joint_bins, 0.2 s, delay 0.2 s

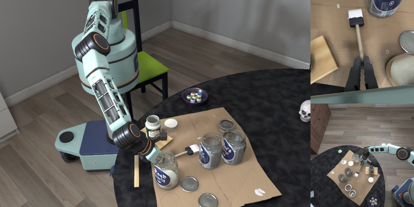R joints 93 89 40 44 -3 58 68, 303 -678 4, 60 16 -78, 39 -91 12, 8. Torso joints 166. Camera 279 -1397 861, -1 78 -62, 100 -2 -5

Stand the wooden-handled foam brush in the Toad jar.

131 118 127 136 128 129 128 0 128
